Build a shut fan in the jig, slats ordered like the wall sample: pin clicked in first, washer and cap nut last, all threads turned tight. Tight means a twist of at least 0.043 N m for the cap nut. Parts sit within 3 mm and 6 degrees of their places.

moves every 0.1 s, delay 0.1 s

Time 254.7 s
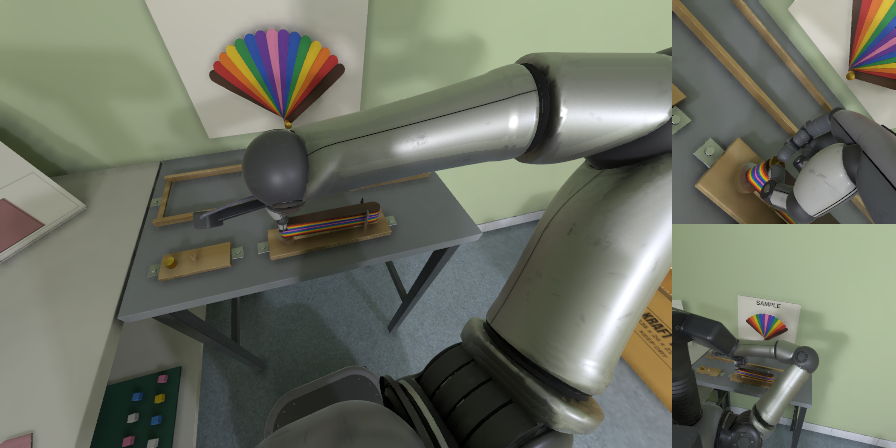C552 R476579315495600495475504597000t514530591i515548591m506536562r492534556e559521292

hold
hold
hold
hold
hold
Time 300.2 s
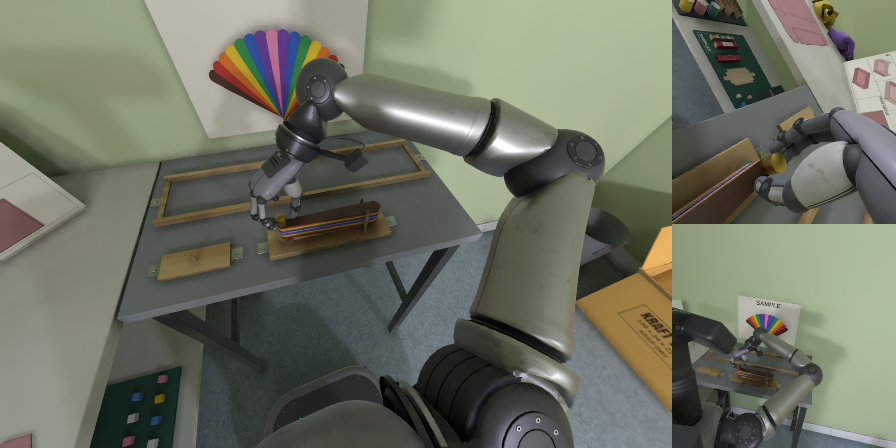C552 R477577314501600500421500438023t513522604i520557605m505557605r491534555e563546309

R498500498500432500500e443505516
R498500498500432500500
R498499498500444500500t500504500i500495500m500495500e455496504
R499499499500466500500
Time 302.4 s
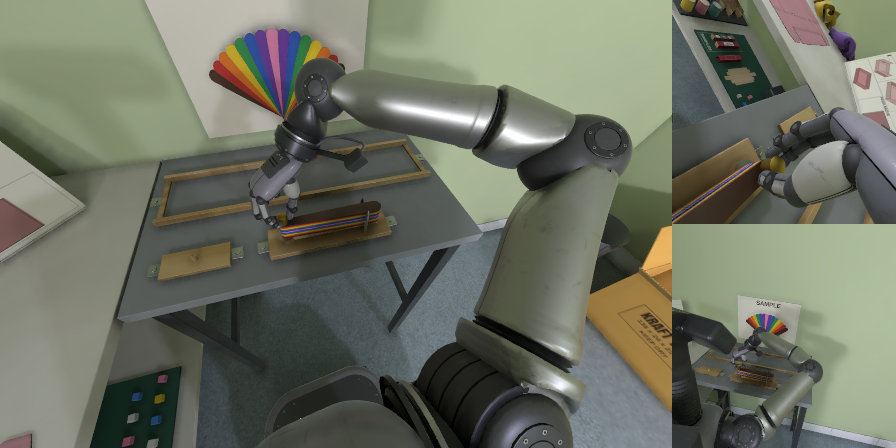C552 R477577314501600500411501455010t513528604i520550605m506550605r491535548e566539304

R500499498501568501500e514470465
R500499498500567500500
R500500498500568500500e484452461
R500500498501568500500e473457472
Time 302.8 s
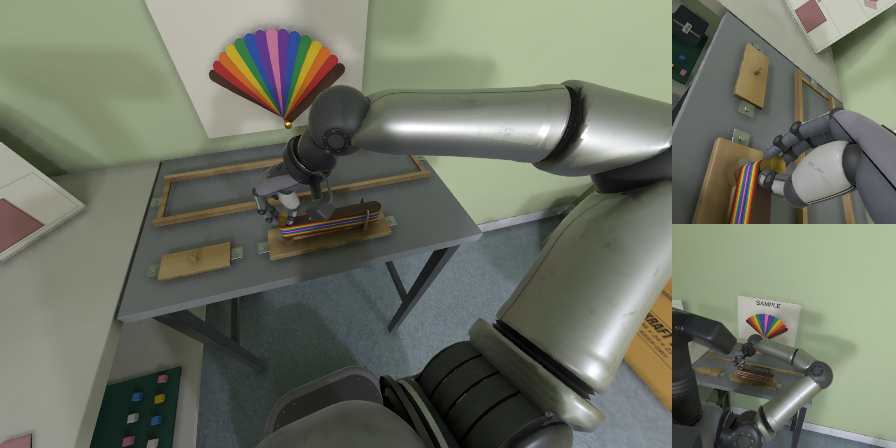C552 R477577314501600499406501533010t513528604i521550605m506551606r491535547e572530293

R500500498502568500500e465469489
R499499499502568500500e457482507
R499499500501569500500e448484510
R498499499501569500500e440481502
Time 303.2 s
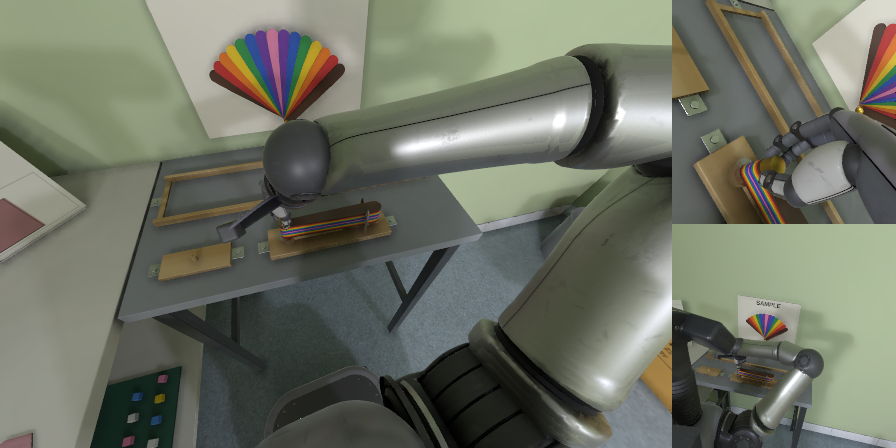C552 R478577314500600499458501591010t513528604i521550605m506550606r491535547e562518287

R498500499501568499500
R498500498501567499500e436484489
R498499498501555499500
R499499499501534500500t502516494r500501499
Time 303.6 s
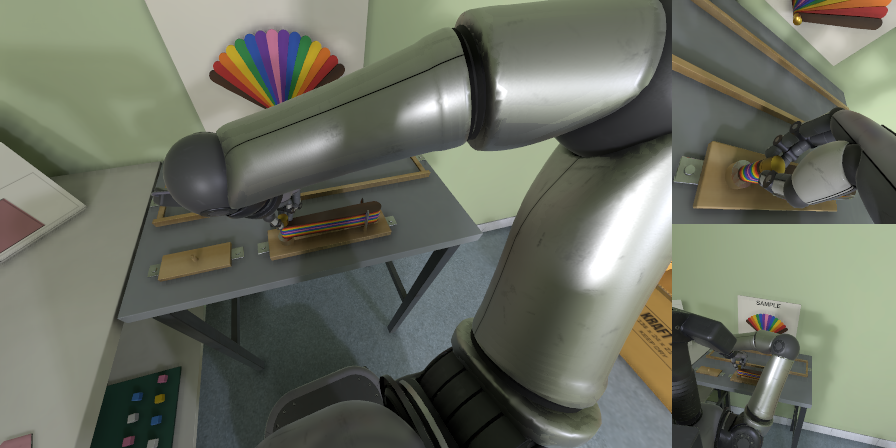C552 R477577314500600499538501593010t513528604i521550605m506550606r491535547e541512286

R499499499
Rt502514495i498492497m499491496
Rt502511497i498493498m499492497
hold
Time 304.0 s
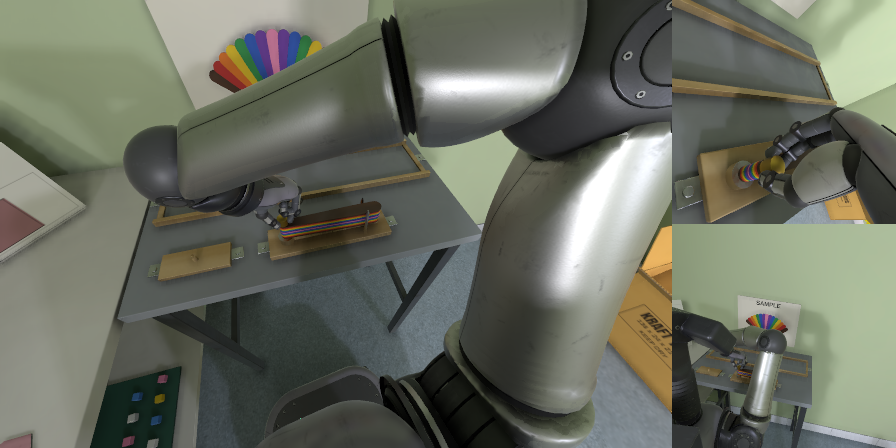C552 R477577313500600500564500577010t513528604i520550605m505550606r491536546e534511284

R500499499500508500500
R499499499500522500500t502512496i499494498m500493497e484501500
R499499499500527500500
R498500500500519500500t502511496i499495498m500494497
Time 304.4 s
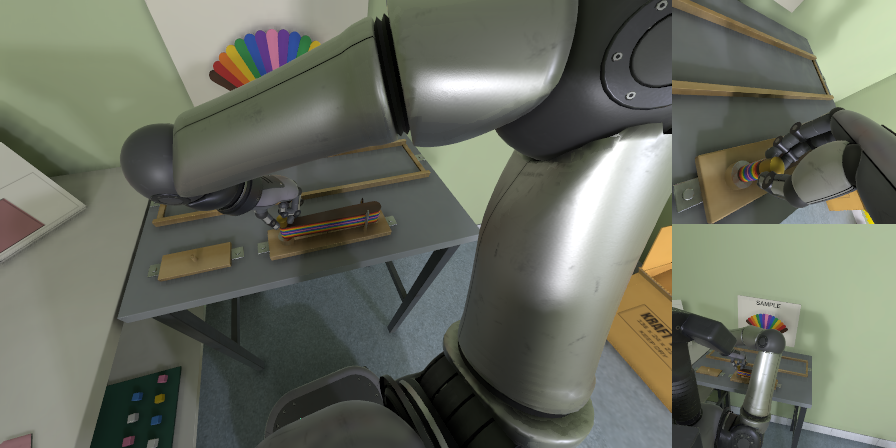C552 R477577313500600500574500567010t513527604i520550605m505550606r491536546e530511284

R499499500
hold
Rt504514496i499494498m500492496
Rt504517495i498493498m499491496
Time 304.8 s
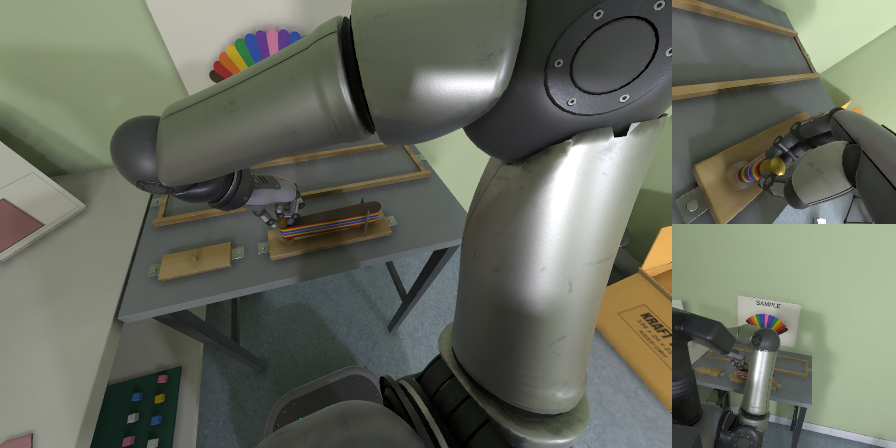C552 R477577313500600500581500558011t512527604i520549605m505550606r491536546e528511284

R499499499500508500500t504520493i498491497m499489495
R499499499500522500500
R499499499500527500500t504518493m500490495e483504502
R499499499500520499500t504512496i499494498m500493497
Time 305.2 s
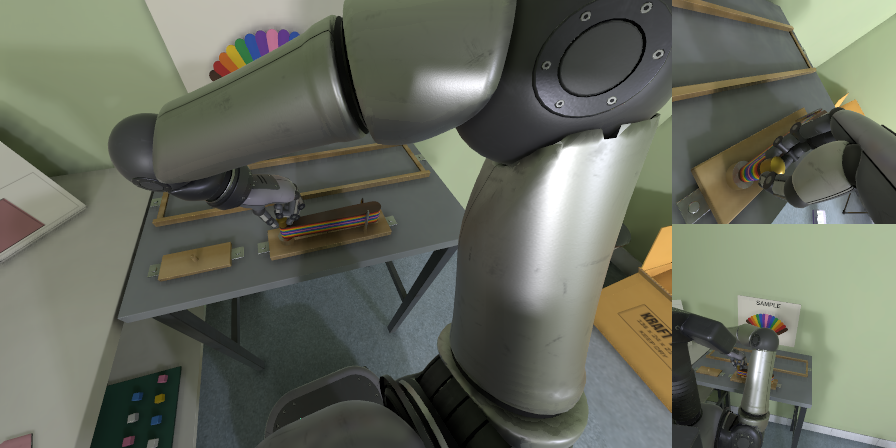C552 R477577313500600500589500546009t511528604i520549605m505550606r491536546e524511284

hold
hold
Rt505513495i498493497m500492496
Rt505515495i498492497
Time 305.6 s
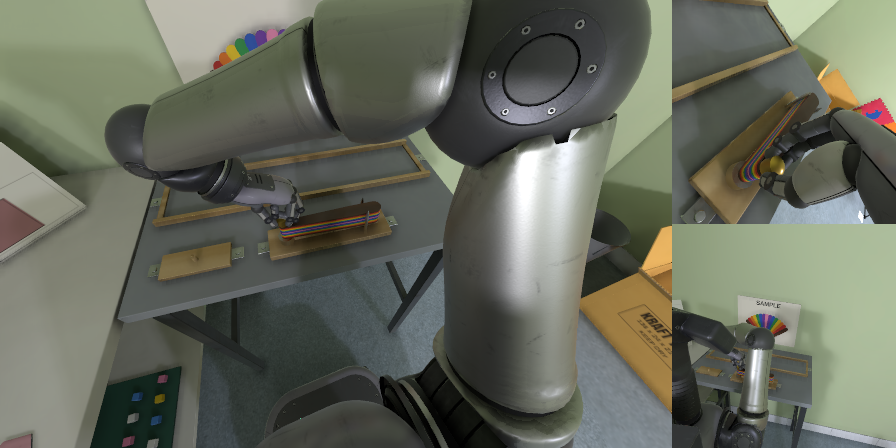C552 R477577313500600500594500535010t511527604i521550605m505550606r491536546e523512284

R500499500500508500500t506516495m500491496
R500499500500522500500t506518494i498491497e485499491
R500499500500527500500t506519493m500490495e480498487
R499499499500520500500t506518493
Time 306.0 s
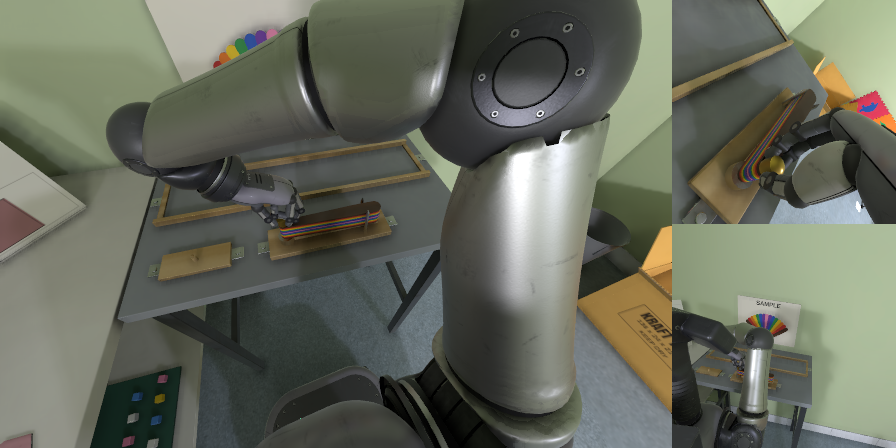C552 R477577313500600500596500527009t512528604i521549605m505550605r491536546e521512284

Rt506517494m499491496
hold
Rt506515494
Rt506514495m500492497
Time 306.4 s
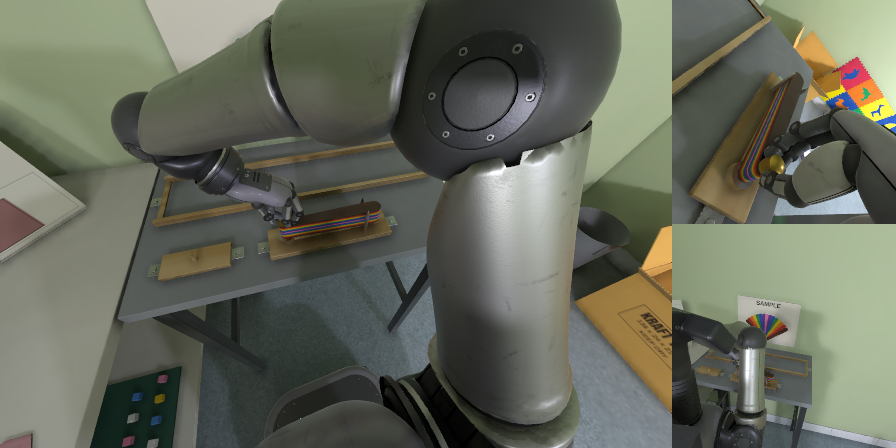C552 R477577313500600500600500510009t512528604i521550606m505550606r491536546e518512281

Rt503507498i498495498m500496498
Rt499500500i500499500m501500500
Rt499499500i500502500m500501500
Rt500498500i500503500m500503500
Rt501497500i500504500m499504500
Rt501493500i500508500m500507500r500499502
R500499500t501495500i499506500r500499504
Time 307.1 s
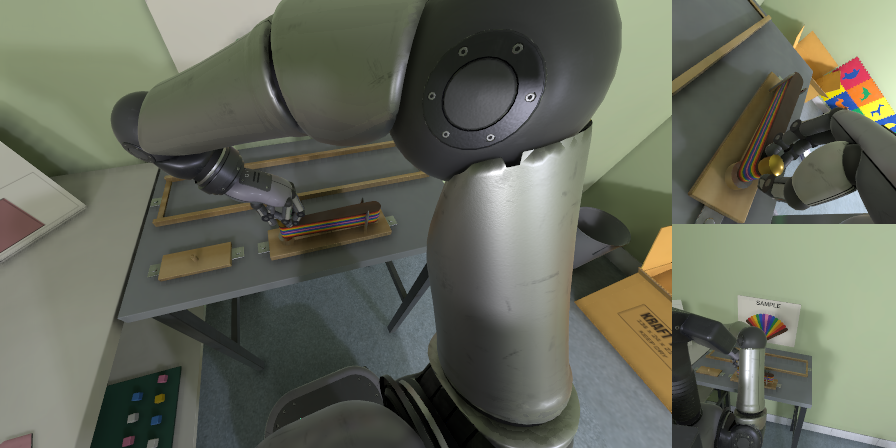C552 R477577313500600500600500509017t512524604i522554606m505554606r491536546e518512281

Rr500499504
Rr500499505
Rr500499504
Rr500499504
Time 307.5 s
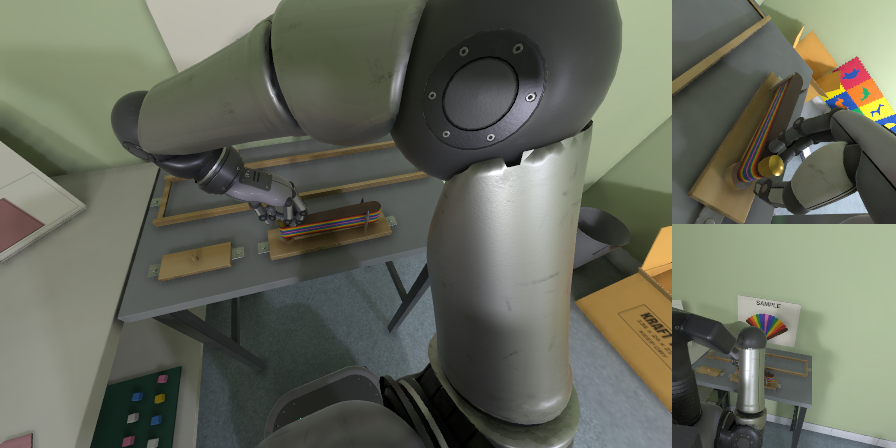C552 R477577313500600500600500509026t512520604i521559606m505559606r491535551e518512281

Ri499499499
hold
hold
hold
R499487499500498500500
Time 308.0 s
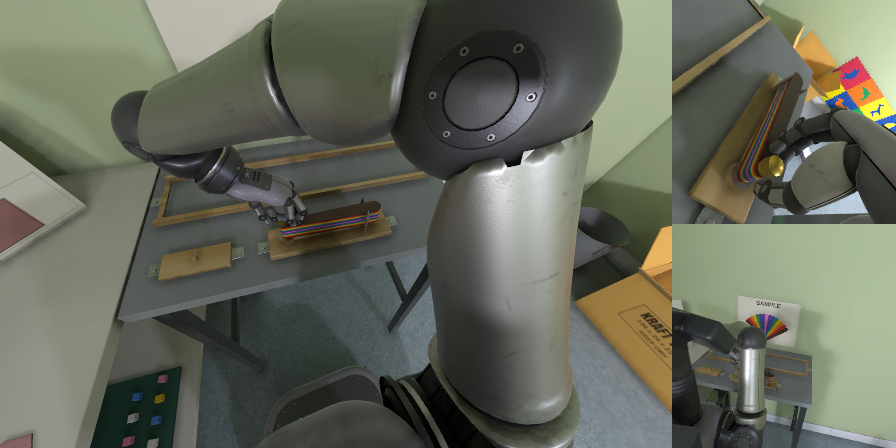C552 R477577313500600500600500509026t512520604i520558605m505559606r491534555e518512281

R498472498500494500500
R496455495501484501500
R494446492501472500500e516488483
R491447489500462500500e520489485
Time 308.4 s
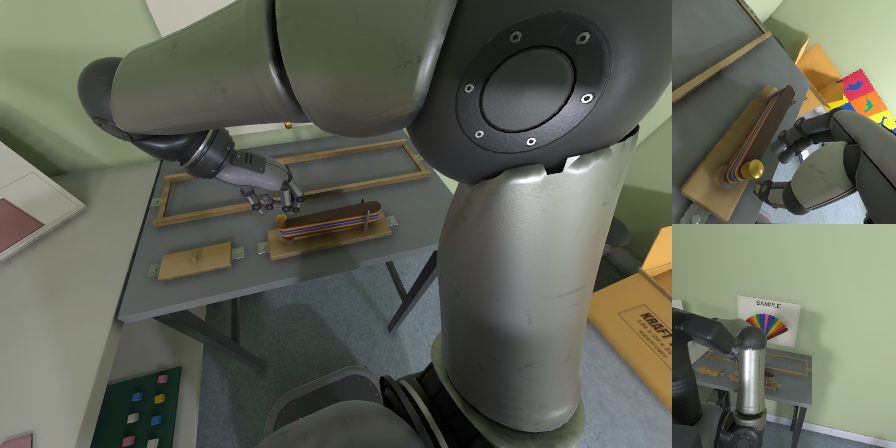C552 R476567313500600500598500521026t512520604i520558605m505559606r491534555e519510278

R490455488500457500500e523491488
R490465489500457500500e523493491
R491474490500460500500e523495494
R492482492500469500500e518497497
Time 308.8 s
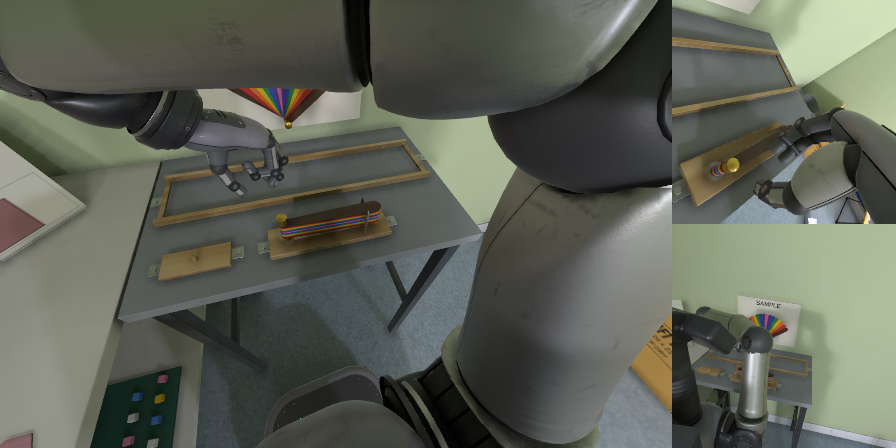C552 R473552309500600500576500565026t512520604i520558605m505559606r491534555e527506274

R494489494500478500500e513499499
R496494496500488500500e507499500
hold
hold
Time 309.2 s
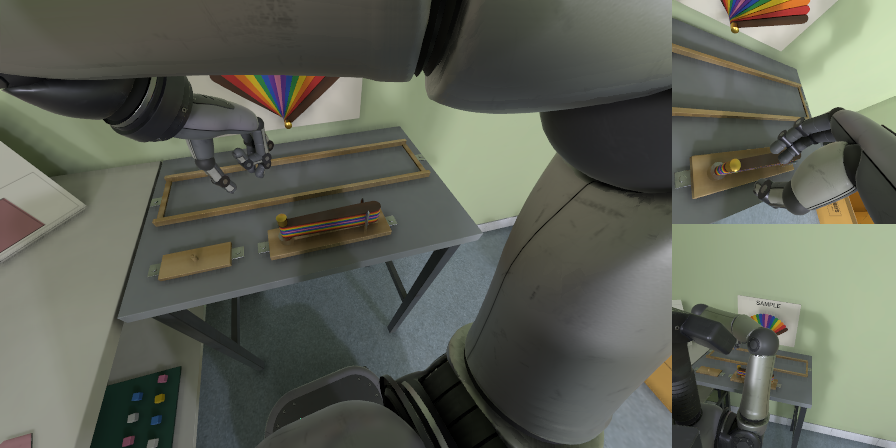C552 R471548307500600500558500582026t512520604i520558605m505559606r491534555e532506273

hold
hold
R500500500
hold
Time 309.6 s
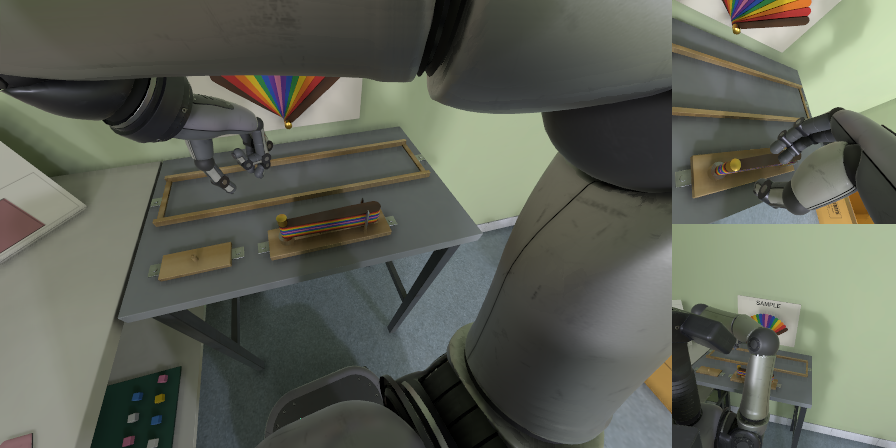C552 R471548307500600500557500582026t512520604i520558605m505559606r491534555e532506273

hold
hold
hold
hold
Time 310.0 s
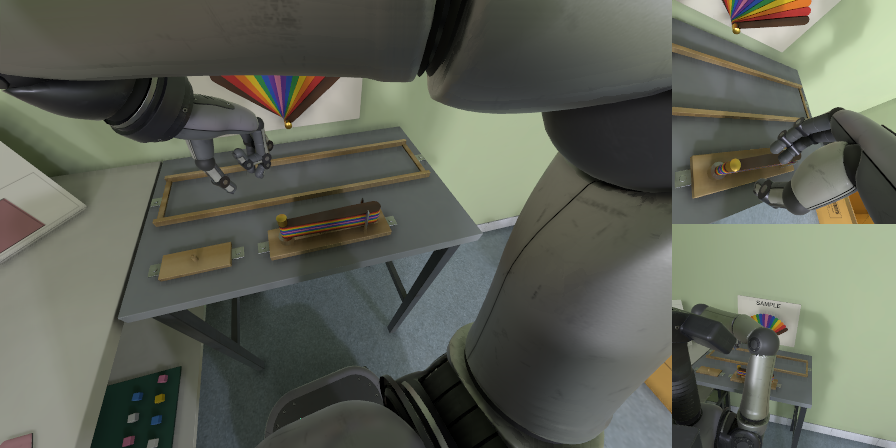C552 R471548307500600500557500582026t512520604i520558605m505559606r491534555e532506273

done
